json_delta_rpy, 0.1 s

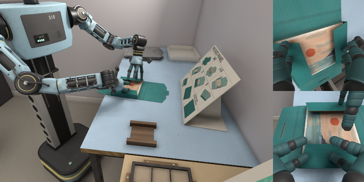R 434 160 42, -25 72 -65, 94 34 0, 38, tips 19 -27 112, 19 27 112, -19 28 112, -19 -27 111. L 479 258 67, 12 -38 -92, 11 -91 39, 112, tips 19 66 131, 19 -66 131, -19 -66 131, -19 66 131. Base. Camera 910 -458 532, -42 72 -56, 85 52 3

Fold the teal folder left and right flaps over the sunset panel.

{"left": {"position": {"x": 2.8, "y": -1.3, "z": -4.4}, "rotation": {"roll": 3.3, "pitch": 1.5, "yaw": 1.9}}}
